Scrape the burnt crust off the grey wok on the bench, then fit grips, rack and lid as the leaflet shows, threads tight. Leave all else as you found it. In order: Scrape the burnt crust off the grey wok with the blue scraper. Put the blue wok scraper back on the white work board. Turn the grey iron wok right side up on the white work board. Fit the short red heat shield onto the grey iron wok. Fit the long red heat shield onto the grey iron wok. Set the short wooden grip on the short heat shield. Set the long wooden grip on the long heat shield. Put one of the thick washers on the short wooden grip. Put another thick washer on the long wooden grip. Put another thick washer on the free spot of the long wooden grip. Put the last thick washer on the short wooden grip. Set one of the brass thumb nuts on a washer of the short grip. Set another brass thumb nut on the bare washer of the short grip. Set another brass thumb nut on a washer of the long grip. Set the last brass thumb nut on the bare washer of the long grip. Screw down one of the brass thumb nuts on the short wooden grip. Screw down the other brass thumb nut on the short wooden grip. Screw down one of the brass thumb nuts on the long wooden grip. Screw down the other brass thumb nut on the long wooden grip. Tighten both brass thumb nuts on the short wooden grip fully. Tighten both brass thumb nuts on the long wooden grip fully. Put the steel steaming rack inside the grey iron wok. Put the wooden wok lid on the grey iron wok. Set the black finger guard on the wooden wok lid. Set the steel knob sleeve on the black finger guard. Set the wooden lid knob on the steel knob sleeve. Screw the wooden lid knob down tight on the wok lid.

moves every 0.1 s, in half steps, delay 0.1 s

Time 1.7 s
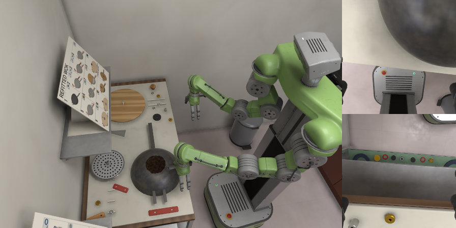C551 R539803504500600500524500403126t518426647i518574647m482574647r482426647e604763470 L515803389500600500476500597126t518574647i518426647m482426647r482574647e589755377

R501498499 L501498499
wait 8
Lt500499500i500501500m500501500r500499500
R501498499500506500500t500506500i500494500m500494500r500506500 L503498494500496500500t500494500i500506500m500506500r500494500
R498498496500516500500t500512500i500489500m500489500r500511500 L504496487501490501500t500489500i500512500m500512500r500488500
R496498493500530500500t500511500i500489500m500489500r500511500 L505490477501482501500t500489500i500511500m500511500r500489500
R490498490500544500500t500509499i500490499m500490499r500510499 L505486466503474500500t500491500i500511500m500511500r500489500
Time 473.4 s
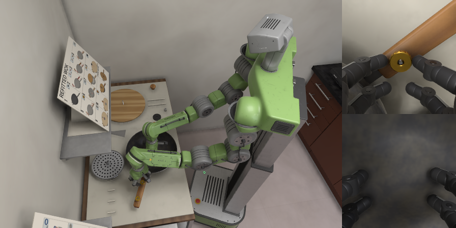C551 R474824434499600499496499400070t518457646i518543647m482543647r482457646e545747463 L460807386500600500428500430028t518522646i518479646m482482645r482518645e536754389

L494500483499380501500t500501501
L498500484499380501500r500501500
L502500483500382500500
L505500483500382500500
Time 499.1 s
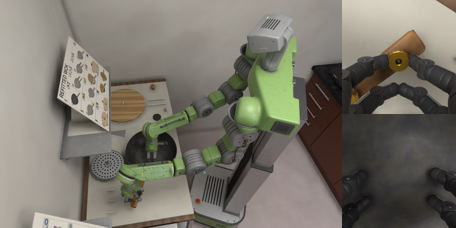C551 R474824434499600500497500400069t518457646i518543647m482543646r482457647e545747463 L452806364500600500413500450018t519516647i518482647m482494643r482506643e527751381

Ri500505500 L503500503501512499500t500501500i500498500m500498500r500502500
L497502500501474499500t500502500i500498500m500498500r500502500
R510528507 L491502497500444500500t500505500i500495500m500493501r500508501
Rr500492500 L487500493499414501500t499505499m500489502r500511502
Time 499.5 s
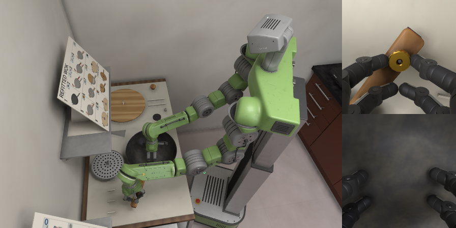C551 R474824434499600500497500400070t518457646i518543647m482543646r482457647e545747463 L453806365500600500408501462024t519519648i518480647m482492643r482508643e527751381

Ri500505501 L487498491500394500500t499503499i500498500m500489502r500510502
L490498488500384500500t500500499i500501500m500492502r500507502
L492500485499382499500i500501500r500505502
Rm500501500 L497500483500382500500t500499500r500503501
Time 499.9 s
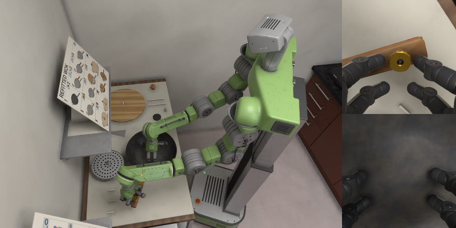C551 R474824434499600499497499400070t518457646i518543646m482543646r482457646e545747463 L450806363500600500453500412031t518524647i518477647m482480645r482519645e525747380

L499500483500382500500m500499501
Rt500499501r500492502 L504500484500382500500
L505498486500382500500m500499500
L511500486499384499500
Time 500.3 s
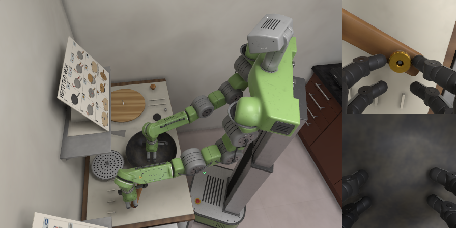C551 R474824434499600499497499400070t518457646i518543646m482543646r482457646e545747463 L450806359500600500534500406029t518523647i518477647m482478647r482522646e524743379

L514500488499384499500
L515500492500382500500
L517500497500382500500
L517500499500382500500
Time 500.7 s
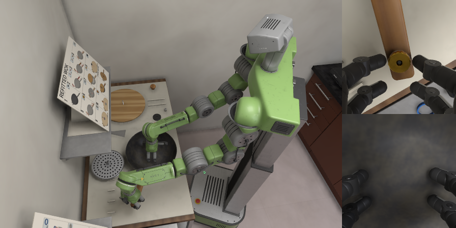C551 R474824434499600500497500400070t518457647i518543646m482543646r482457646e545747463 L453806356500600500596500471029t518523647i518477647m482477646r482522646e527739378

Ri500505502 L517500502499382499500
L517500505499382499500
L516500509500382500500
Ri500506501 L513500512500382500500
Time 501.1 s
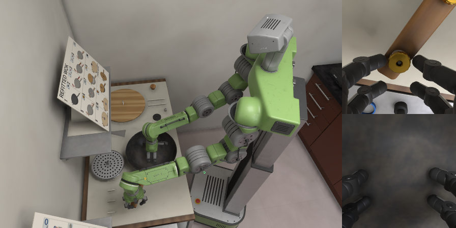C551 R474824434499600500497499400070t518457647i518543647m482543646r482457647e545747463 L457806356500600500586500551029t518523647i518477647m482477646r482522646e530736379

L510500515500382500500
Rt500499499 L508500518500382500500
L503500520500382500500
L501500520499382499500
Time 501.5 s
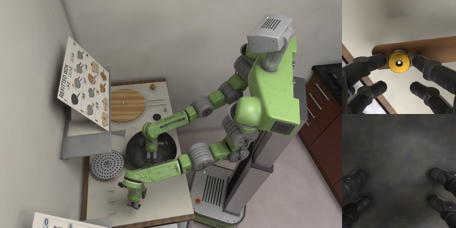C551 R474824434499600499497499400071t518456647i518543647m482543646r482457647e545747463 L459806359500600500520500598029t518523647i518477647m482477646r482522646e532733381

Rt500501500 L499500518499386499500t500497500i500503500m500502500r500498500
L496498516500402500500t500491500i500508500m500508500r500492500
Rr500491501 L495500511500422500500t500499500i500502500m500502500r500498500
L496500507500454500500t500494498i500509497m500509497r500491497
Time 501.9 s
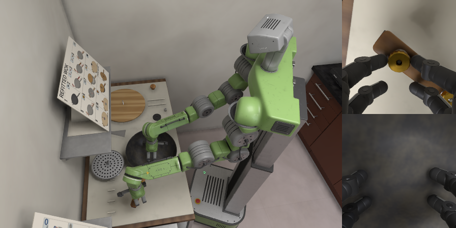C551 R474824434499600499497499400070t518457646i518543647m482543646r482457647e545747463 L458806363500600500449500586021t518518647i518481647m482481647r482518647e532731381

Lt500490495i500516493m500514494r500486494
Lt500486495i500520492m500518493r500482493
Lt500487495m500512495r500488495
L499498501500504500500t500486495i500519493m500508497r500492497
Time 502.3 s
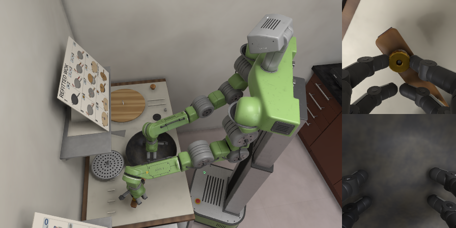C551 R474824434499600499497499400070t518457646i518543647m482543646r482457647e545747463 L458806363500600500437500578018t518517646i518483646m482494642r482506642e532732382

L501498499500528500500
L503496494500556500500
L504498490500586500500
L502498486500606500500
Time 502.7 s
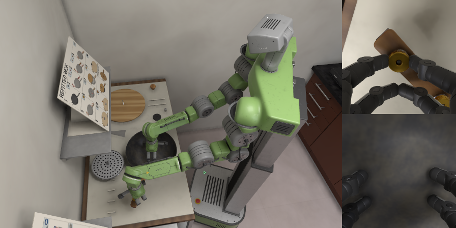C551 R474824434499600499497499400070t518457646i518543647m482543646r482457647e545747463 L458806362500600500460500592018t518517646i518483646m482494642r482506642e532733381

Ri500506500 L501498484500616500500
Rr500491501 L497498483500618500500
L492498485500618500500
L491498486501618501500
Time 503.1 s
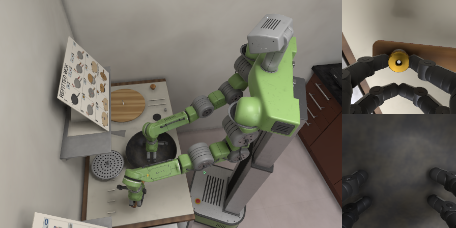C551 R474824434499600500496500400070t518457646i518543646m482543646r482457646e545747463 L458806359501600500538500592018t518517646i518483646m482494642r482506642e531736380

Ri500506501 L487498491501618501500
L486498492500618500500
L483498495500618500500
Rr500491501 L482498499500618500500
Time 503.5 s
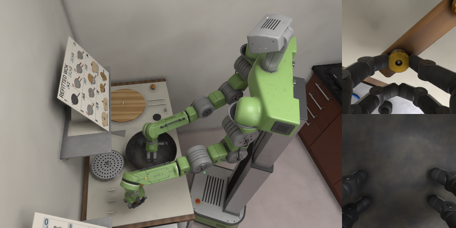C551 R474824434499600500496500400070t518457646i518543646m482543646r482457646e545747463 L456806356501600500590499543018t518516646i518483646m482494642r482506642e529738379

L482498502501618501500
L482498508501618501500
L485498510500618500500
L485498513500618500500
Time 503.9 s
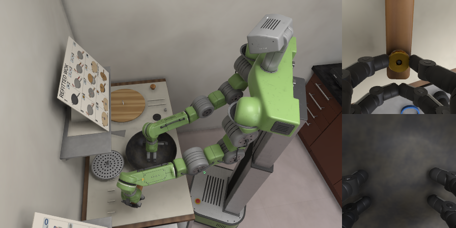C551 R474824434499600500496500400070t518457646i518543646m482543646r482457646e545747463 L453806356500600500593500463018t518517646i518483646m482494642r482506642e526740378

Ri500506502 L488498516500618500500
L492498517501618501500
L496498519501618501500
Ri500507501 L499500521500618500500
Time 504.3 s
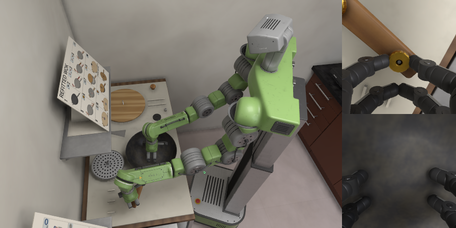C551 R474824434499600500497499400070t518457646i518543647m482543646r482457646e545747463 L450806359500600500525500403018t518517646i518483646m482494642r482506642e524744379

L502498521500618500500
L506498520500618500500
L512500517500618500500
L513498515500614500500t500490496i500515495m500505498r500495498
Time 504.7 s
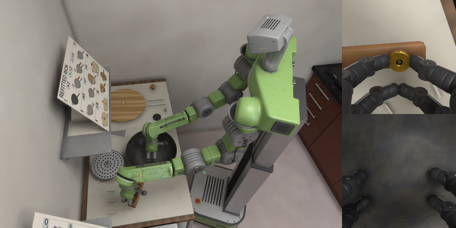C551 R474824434499600499497499400070t518457646i518543647m482543646r482457646e545747463 L450806363500600500445500416018t518517646i518483646m482494642r482506642e526748381

L512498511500600500500t500497498i500505498m500502499r500498499
L510500507499578499500t500501500i500499500m500499500r500501500
L507498504499544499500t500501500i500499500m500499500r500501500
L503500503500512500500t500502500i500499500m500498500r500502500
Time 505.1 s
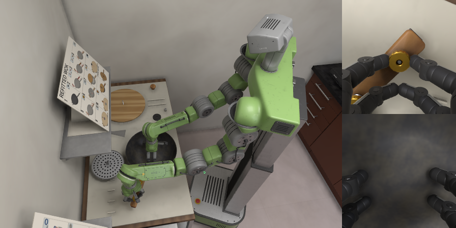C551 R474824434499600499497499400070t518457646i518543647m482543646r482457646e545747463 L453806365500600500406500466021t519519647i518481647m482493642r482507642e527750382

L497500500500474500500t500502500i500498500m500498500r500502500
L491500497500444500500t500504500i500496500m500493501r500507501
L487500493500414500500t500503500i500497500m500490503r500510503
L487500491500394500500t500501500m500490503r500510503
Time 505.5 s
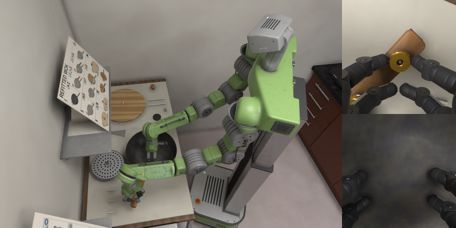C551 R474824434499600499497499400070t518457646i518543647m482543646r482457646e545747463 L452806364500600500416500445027t519522647i518479647m482488643r482512643e526748381

Rr500492501 L490500488500384500500m500492503r500508503
L492500485500382500500
L497500483500382500500m500497501r500503501
L499498483500382500500r500502500
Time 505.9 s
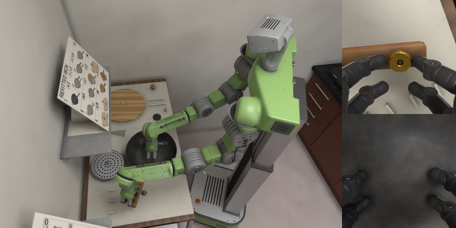C551 R474824434499600499497499400070t518457646i518543647m482543646r482457646e545747463 L450806361500600500482500402029t519523647i518478647m482479646r482521646e524744380

L504500484500382500500
L507498484499382499500
L509500487499382499500
L512500490500384500500
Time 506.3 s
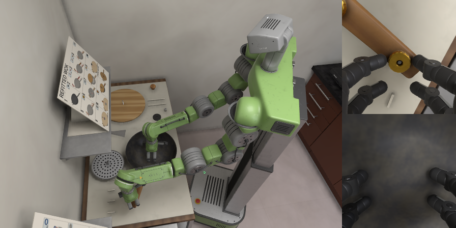C551 R474824434499600499497499400070t518457646i518543647m482543646r482457646e545747463 L451806358500600500561500421029t519523647i518478647m482478647r482522646e525740378

L515500492500384500500
L517500494500382500500
L517500499500382500500
L517500502500382500500
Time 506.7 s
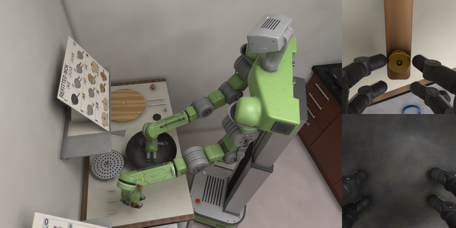C551 R474824434499600499497499400070t518457646i518543647m482543646r482457646e545747463 L453806356500600500598500481029t519523647i518478647m482478647r482522646e527738378

L517500505499382499500
L517500508499382499500
L515498514500382500500
L512500517500382500500
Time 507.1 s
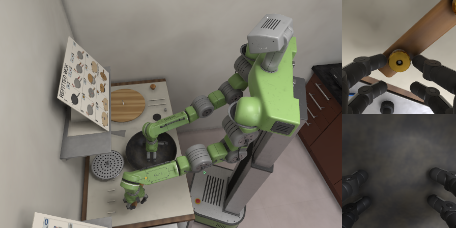C551 R474824434499600499497499400070t518457646i518543647m482543646r482457646e545747463 L457806357500600500580500560029t519523647i518478647m482478647r482522646e530735379

L508500518500382500500
L505500518500382500500
L501500520500382500500
L496500519500386500500t500497500i500503500m500503500r500498500
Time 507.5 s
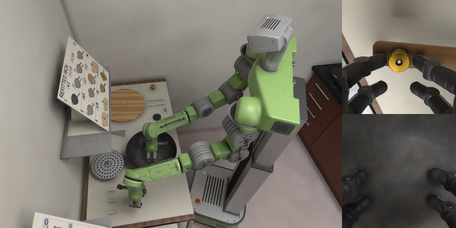C551 R474824434499600499497499400070t518457646i518543647m482543646r482457646e545747463 L459806360500600500500500600029t519523647i518478647m482478647r482522646e532731381

L496500516500400500500t500491500i500505500m500508500r500492500
L495500511500422500500t500495500i500505500m500505500r500490500
L496500507500456500500i500505500m500505500r500495500
L497500503500482500500t500498499i500502499
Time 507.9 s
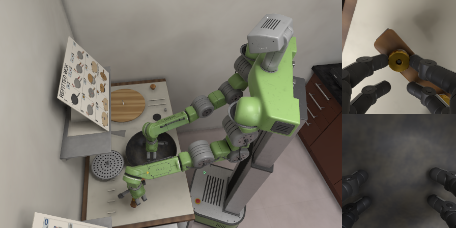C551 R474824434499600499497499400070t518457646i518543647m482543646r482457646e545747463 L458806363500600500440500580021t518518647i518481647m482484647r482515647e532731382

Lt500492497i500509496m500508497r500494497
Lt500487495i500516493m500514494r500487494e501552501
Lt500484494i500521491m500517492r500483492e501550501
Le501550501
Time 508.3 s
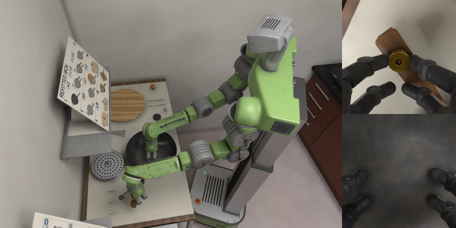C551 R474824434499600499497499400070t518457646i518543647m482543646r482457646e545747463 L458806363500600500437500578019t518517647i518482646m482492644r482509644e531732382

Lm500509496r500491496
hold
L503500500499516499500
L505498494499542499500
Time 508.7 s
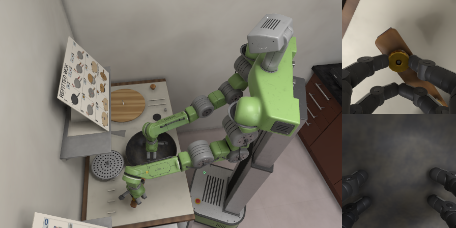C551 R474824434499600499497499400070t518457646i518543647m482543646r482457646e545747463 L458806363500600500438500578018t518516647i518482646m482494643r482506643e531732382

L507498490500572500500
L507500487500596500500
L504500484500612500500
L499500483500616500500
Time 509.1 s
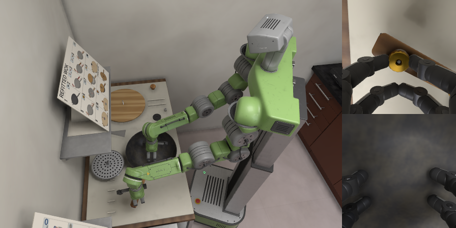C551 R474824434499600499497499400070t518457646i518543647m482543646r482457646e545747463 L459806361500600500498500600018t519516647i518482646m482494643r482506643e532734381

Ri500506500 L497500483500618500500
L492498485500618500500
L490500488500618500500
L486500489500618500500
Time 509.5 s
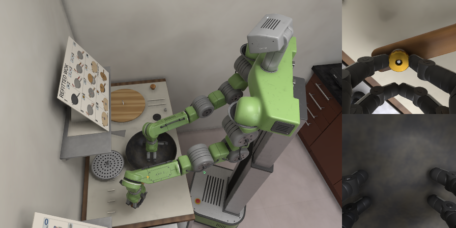C551 R474824434499600500497500400070t518457646i518543646m482543646r482457646e545747463 L458806357500600500565499576018t519516647i518482646m482494643r482506643e531736380

Ri500506501 L484500493500618500500
L484500496500618500500
Rm500500501 L483500501500618500500
Rr500492502 L482500505500618500500
